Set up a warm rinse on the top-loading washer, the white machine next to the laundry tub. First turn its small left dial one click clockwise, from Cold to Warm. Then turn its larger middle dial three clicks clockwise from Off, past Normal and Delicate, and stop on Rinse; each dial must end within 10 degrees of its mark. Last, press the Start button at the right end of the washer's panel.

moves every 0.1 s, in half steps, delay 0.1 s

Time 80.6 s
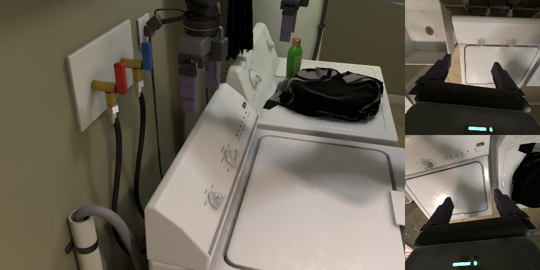C531 R564594543497600498529503596094e638519567 L503590432499600503541498591094e574522396

hold
L504518502504494504500
L512542508510484510460
L522568512516474516460
L532588516522466522460
L540596518526460526460e499558378
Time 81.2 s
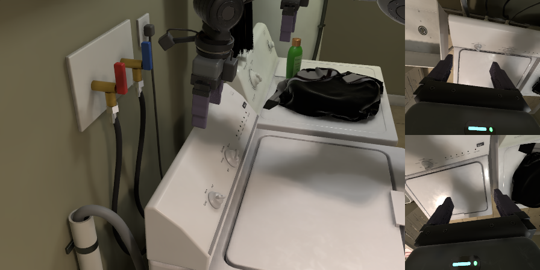C531 R564594543497600498529503596094e638519567 L508605434486598512524491597072e572529373

L544598520528458528460e503558402
L546600520528458526471
L546600516528460526500e486576444
L540600516528460526500e478578466
L534602514528458526500e472568498
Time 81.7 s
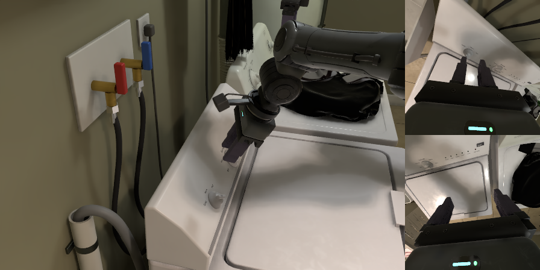C531 R564594543497600498529503596094e638518567 L520633439454585524490468594028e569548355

L522604516528458526500e462566526
L506604518526460526500e452576548
L490588516522466524500e458576548
L480564512516474518500e476572530
L476538506510484510500e488556510
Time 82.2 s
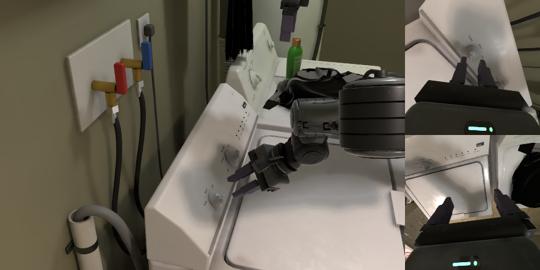C531 R564594543497600498529502596094e638518567 L520657444429567521470444577028e559568364

L482520504
L488508502500500502500
L494504502
hold
L500502500
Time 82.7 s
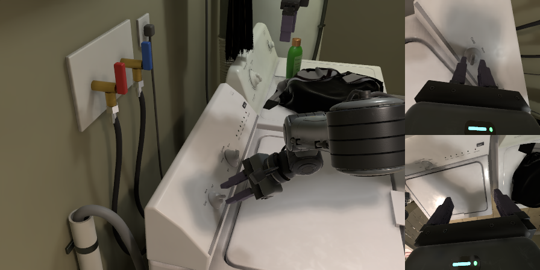C531 R564594543497600498529503596094e638519567 L518660444427565520469442575028e558571365

hold
hold
L498500500
L492504502
L488510502
L490510502
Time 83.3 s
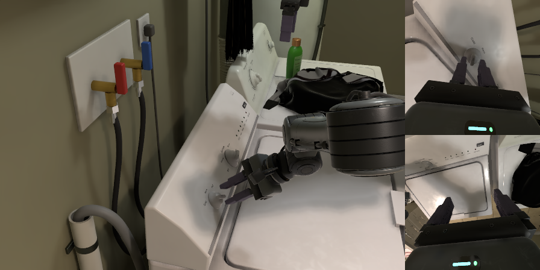C531 R564594543497600498529503596094e638519567 L516661445427565520469442575028e558572365

L492508502500500500472
hold
L498502502
L498502502
L498502500498502500500
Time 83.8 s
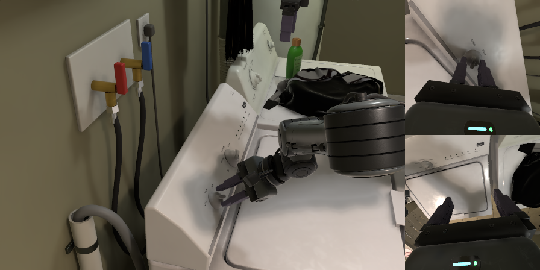C531 R564594543497600498529503596094e638519567 L515663445427565520469442575026e558573366

L498502500484512504500e500508500
L500500498468526510500e500506500
L500500500458538512500e500502498
L500500500452544514500e504502496
L500500500450544514500e502502500
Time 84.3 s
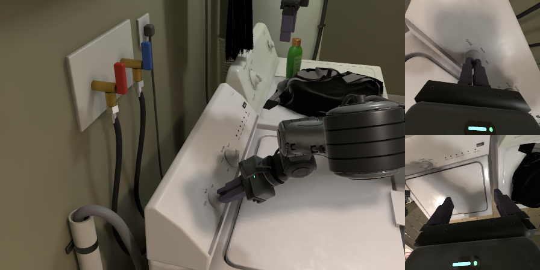C531 R564594543497600498529503596094e638519567 L515663445427565520491462592010e558574365

L500500500452544514500e500494502
L500500500460536512500e498498502
L500500500470526508518
L500500502484514504500
L500500502496504502500
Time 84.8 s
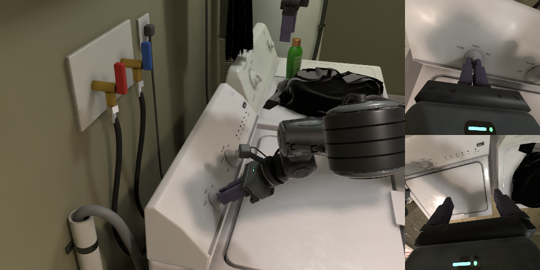C531 R564594543497600498529503596094e638519567 L515663445427565520526500597010e558572366

hold
hold
hold
hold
hold
R494526508502502510460 L512490500508492498500
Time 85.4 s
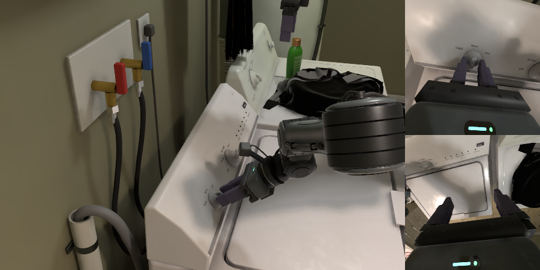C531 R564594543497600498529503596094e638519567 L515663445427565520526500597028e558572367

R486554516504506520460 L526480506520482494500
R486572522504508524460 L538476526536468488500
R484580526506508530460 L542474548550456486500e488550532
R486584526506508532460 L539480564556450486500e483558562
R488582524504508532460 L535488572558446484500e477550590
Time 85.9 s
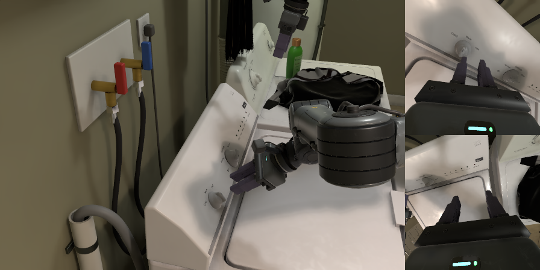C531 R560612549476597503534505594054e642527577 L523657452427565520497468595028e557579369

R486582526504508532460 L529492580560444482500e483548602
R486584528506508532460 L525498586562444483500e489524610
R482588528506510534460 L519506590566442483500e493482620
R476590528506510536460 L511512594568438483500e497456628
R470588528506508536467 L501516588562442483500e509458614
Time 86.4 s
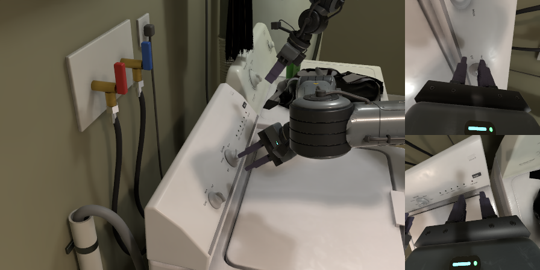C531 R555638557446583512540513591019e645547590 L531658479427565520444426537028e552583404

R460584530508508536500e482562520 L489522572550454486500e511480580
R460576528506510532500e464540502 L484526546534470490500e508504540
R462552520504508526500e456518490 L484520524518486494500
R470530514504504518500e466508490 L488512510506496498472
hold
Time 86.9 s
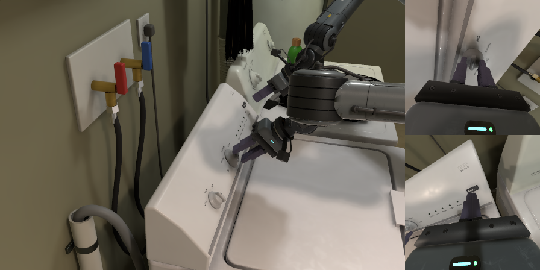C531 R545655563427566520542520589000e636556590 L527663491427565520434425500028e554582415

hold
R500500500 L500500500
hold
hold
hold
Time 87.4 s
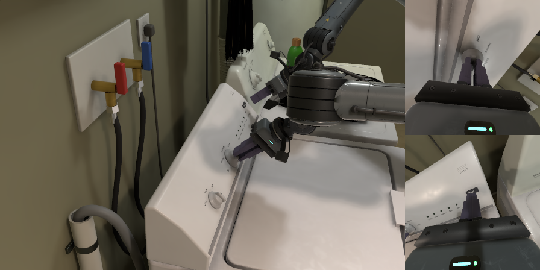C531 R544655563427565520542520589000e635556590 L527663491427565520434425500012e554582415

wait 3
L500502500486514504500
L500502500466530508500
L500502500448546514500
L502502500432560517500
L502502500426566519500e514446536
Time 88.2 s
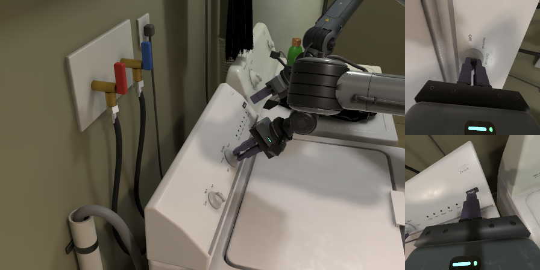C531 R544655563427565520542520589000e635556590 L527663491427565520450429549012e555575419

L502502500424568519500
L502502500424568521500
L502502500424566521500
L502502498426566519500e514474524
L502502498426566519500e504494508
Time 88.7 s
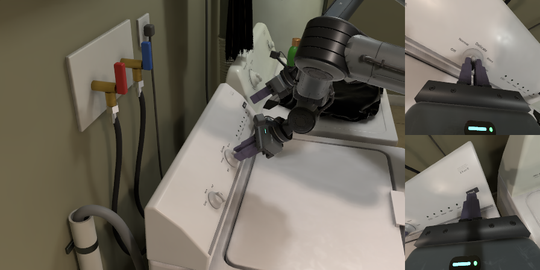C531 R544655563427565520542520589000e635556590 L527663491427565520511483598012e560563428

L502502498424568521500e500502502
L502502498426566519500e496508496
L502502498434560517500e498502498
L502502498442552516500e498504498
L500502498456540512500
